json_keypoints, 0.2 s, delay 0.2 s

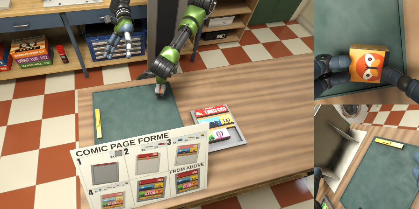R 472 -213 256, 81 -18 -56, -51 -69 -51, 126, tips 0 -75 146, 12 74 147, -12 74 147. L 455 -29 28, 0 0 -100, -100 8 0, 38, tips 0 28 129, 12 -27 131, -12 -27 131. Base. Camera 1066 -62 794, -56 2 -83, -2 100 4
{"right": {"points": [374.8, -191.8, 323.3, 508.9, -162.3, 293.7, 435.1, -263.7, 218.8], "thumb": [0.0, -74.9, 145.6], "index": [11.5, 73.6, 146.7], "middle": [-11.5, 73.6, 146.7]}, "left": {"points": [455.5, -28.4, 148.0, 426.4, -26.5, 28.1, 483.9, -30.9, 27.9], "thumb": [0.0, 27.5, 129.1], "index": [11.5, -27.2, 130.9], "middle": [-11.5, -27.2, 130.9]}, "base": [0.0, 0.0, 0.000]}

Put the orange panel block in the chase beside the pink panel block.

{"right": {"points": [374.9, -191.8, 323.2, 509.0, -162.3, 293.6, 435.2, -263.8, 218.7]}, "left": {"points": [443.2, -18.0, 167.7, 434.3, -24.9, 46.3, 476.8, -27.7, 50.9], "thumb": [0.0, 16.9, 125.2], "index": [11.5, -18.2, 127.8], "middle": [-11.5, -18.3, 127.8]}}
